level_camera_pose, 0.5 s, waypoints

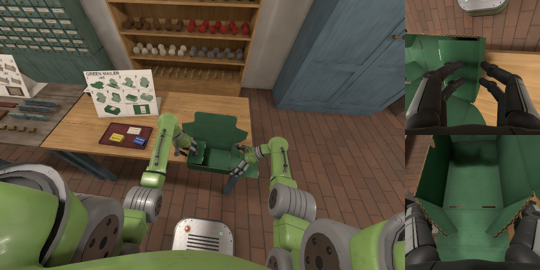R 170 774 359, -68 73 8, 13 1 99, 126, tips 18 -87 139, 18 87 139, -18 85 140, -18 -86 139. L -68 719 384, 30 95 -3, -94 30 15, 29, tips 19 22 147, 18 -24 148, -18 -22 147, -18 21 147. Base. Camera 808, 0 82 57, 100 0 0
R542693340432573508513501599126t500500500i500500500m500500500r500500500 L483680346530595497406530515029t500500500i500500500m500500500r500500500 B500500500

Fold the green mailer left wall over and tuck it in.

Rt501503502i500496502r500501500 L482681345548587492414549514027i500502499m500500501
